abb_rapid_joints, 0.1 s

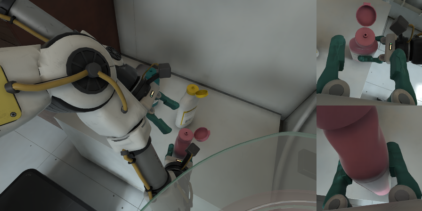R joints 6 101 -34 87 -24 -81 30, 462 -365 121, 85 19 -50, 21 -98 0, 43. L joints -23 81 34 62 56 13 67, 464 -314 270, 14 -79 -60, -98 -17 0, 62. Torso joints 512. Camera 215 -397 639, 56 26 -78, 47 -88 4
T_ROB_R: MoveAbsJ [6.1,101.5,-34.4,86.7,-24.4,-80.7,30.5], vmax, fine, tool0;
T_ROB_R: g_MoveTo 43.0;
T_ROB_L: MoveAbsJ [-23.1,81.1,33.9,62.5,56.0,13.1,67.1], vmax, fine, tool0;
T_ROB_L: g_MoveTo 61.8;
Set_torso [511.6];

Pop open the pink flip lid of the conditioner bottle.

T_ROB_R: MoveAbsJ [8.4,103.8,-35.7,82.3,-25.3,-80.3,30.9], vmax, fine, tool0;
T_ROB_R: g_MoveTo 34.1;
T_ROB_L: MoveAbsJ [-22.7,80.8,34.1,63.1,56.0,13.0,66.8], vmax, fine, tool0;
